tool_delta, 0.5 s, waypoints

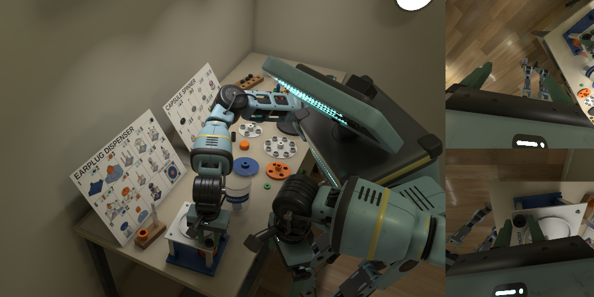R -35 892 672, 0 100 0, -97 0 23, 34. L 133 692 453, 0 100 1, -23 -1 97, 110. Base. Camera 1048, 0 63 78, 100 -1 0

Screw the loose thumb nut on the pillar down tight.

R500499501501501382500 L500500500501500500500 B500500500
